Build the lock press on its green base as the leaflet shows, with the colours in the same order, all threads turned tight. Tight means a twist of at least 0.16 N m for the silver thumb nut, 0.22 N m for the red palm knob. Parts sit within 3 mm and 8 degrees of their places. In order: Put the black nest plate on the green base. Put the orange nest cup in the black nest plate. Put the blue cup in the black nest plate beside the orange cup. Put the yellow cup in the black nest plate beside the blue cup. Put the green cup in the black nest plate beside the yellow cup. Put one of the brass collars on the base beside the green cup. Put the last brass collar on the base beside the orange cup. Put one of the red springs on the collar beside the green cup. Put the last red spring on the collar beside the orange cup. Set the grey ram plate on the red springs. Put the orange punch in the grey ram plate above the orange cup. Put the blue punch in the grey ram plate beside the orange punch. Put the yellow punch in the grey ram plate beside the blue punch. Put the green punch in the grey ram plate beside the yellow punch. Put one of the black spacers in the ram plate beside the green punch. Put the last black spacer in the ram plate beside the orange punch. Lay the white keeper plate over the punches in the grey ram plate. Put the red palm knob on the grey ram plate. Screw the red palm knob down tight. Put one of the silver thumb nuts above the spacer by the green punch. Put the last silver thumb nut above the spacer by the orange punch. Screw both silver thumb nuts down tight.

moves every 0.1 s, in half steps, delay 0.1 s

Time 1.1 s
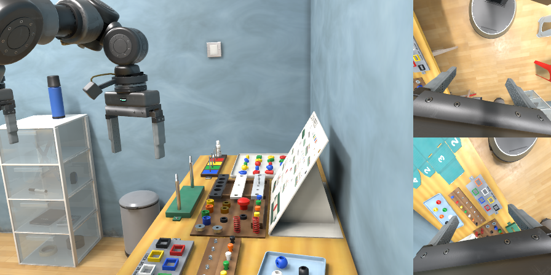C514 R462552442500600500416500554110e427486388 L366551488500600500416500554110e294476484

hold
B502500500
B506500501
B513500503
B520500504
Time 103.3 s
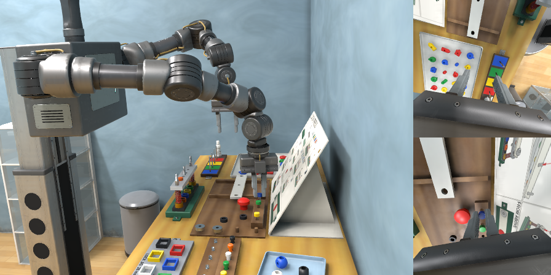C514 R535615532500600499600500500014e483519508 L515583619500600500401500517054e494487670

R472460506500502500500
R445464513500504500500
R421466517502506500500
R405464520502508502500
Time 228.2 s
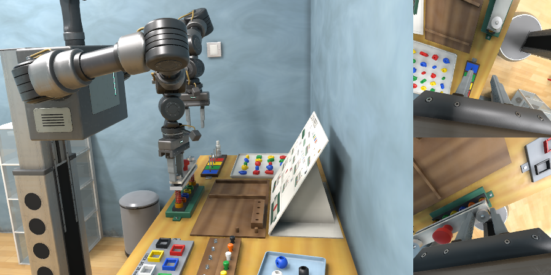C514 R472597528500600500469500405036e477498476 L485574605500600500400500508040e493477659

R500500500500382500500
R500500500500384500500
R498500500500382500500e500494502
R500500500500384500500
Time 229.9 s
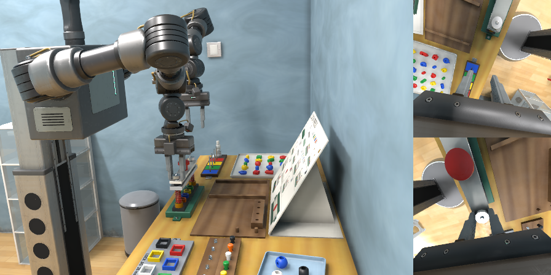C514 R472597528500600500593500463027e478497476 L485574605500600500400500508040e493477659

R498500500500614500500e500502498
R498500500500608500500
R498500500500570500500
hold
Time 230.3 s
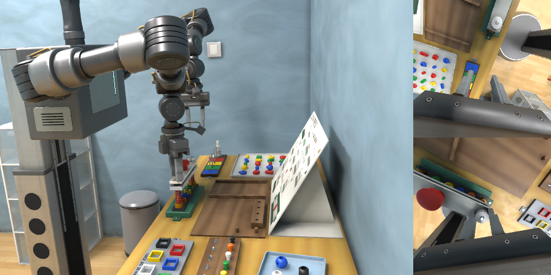C514 R472597528500600500541500409027e478497476 L485574605500600500400500508040e493477659

R500500502500506500500
hold
hold
R500500502500544500500
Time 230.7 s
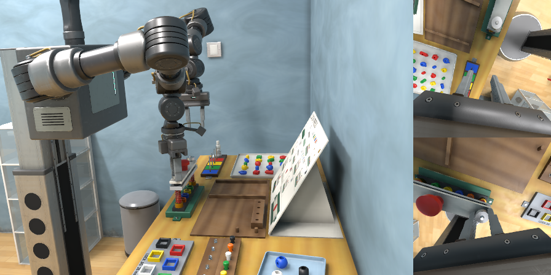C514 R472597528500600500535500406025e478497476 L485574605500600500400500508040e493477659

R500500502500590500500
R498500500500612500500e500502498
R498500502500616500500
R498500502500616500500
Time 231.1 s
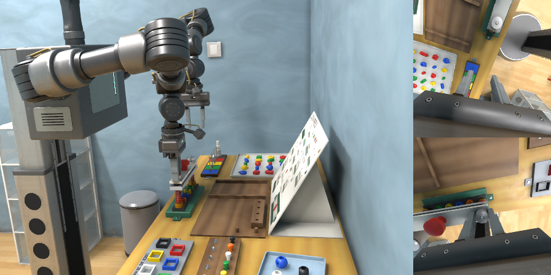C514 R472597528500600500477500403028e478498476 L485574605500600500400500508040e493477659

R500500502500608500500
R502500500500570500500
hold
hold
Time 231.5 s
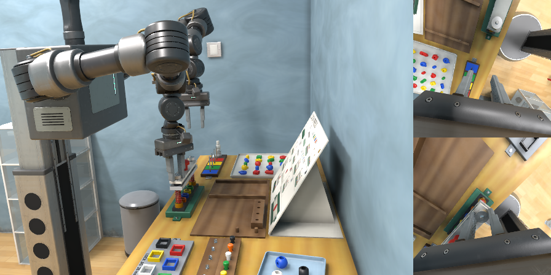C514 R472597528500600500425500433027e478500475 L485574605500600500400500508040e493477659

Re500494502
hold
hold
R500500502500502500510
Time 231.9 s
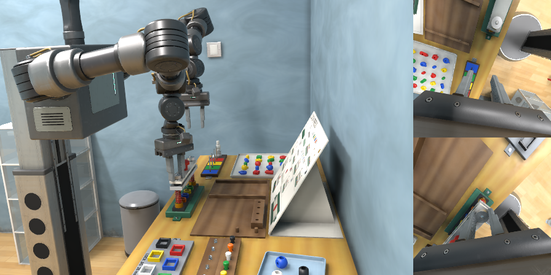C514 R472597528500600500425500434027e478499475 L485574605500600500400500508040e493477659

R500500502500502500509
hold
hold
R500498500
R500490498
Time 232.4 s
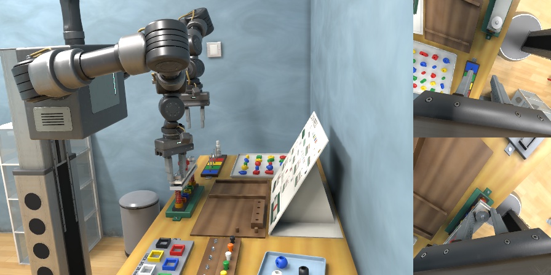C514 R472597528500600500425500434036e478499476 L485574605500600500400500508040e493477659

R498478496
R498462492
R497450484
R492446459
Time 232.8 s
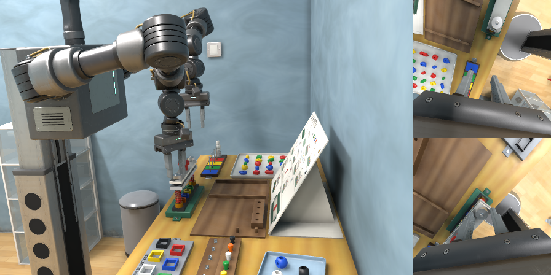C514 R472593528500600500425500434036e477495474 L485574605500600500400500508040e493477659

R488450431500500500503
R485456413
R483460409500500500504e435464406
R485462417
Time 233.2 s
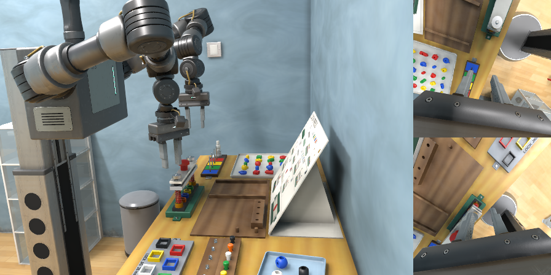C514 R470582515500600500425500434039e468487460 L485574605500600500400500508040e493477659

R486466431
R491476451
R496486468
R499494484
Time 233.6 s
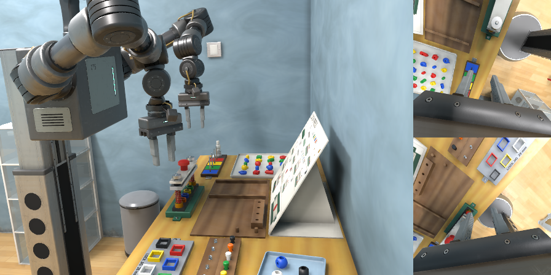C514 R467575501500600500425500434040e456482446 L485574605500600500400500508040e493477659

hold
hold
hold
hold
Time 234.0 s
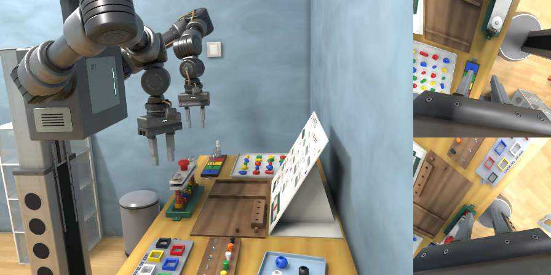C514 R467575499500600500425500434040e454482444 L485574605500600500400500508040e493477659

hold
hold
hold
hold
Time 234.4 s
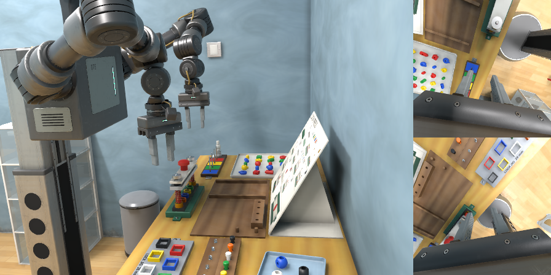C514 R467575499500600500425500434040e454482444 L485574605500600500400500508040e493477659

hold
hold
hold
hold
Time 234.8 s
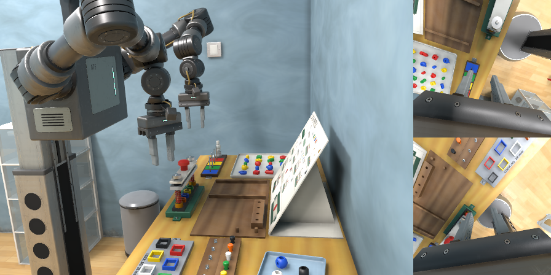C514 R467575499500600500425500434040e454482444 L485574605500600500400500508040e493477659

done
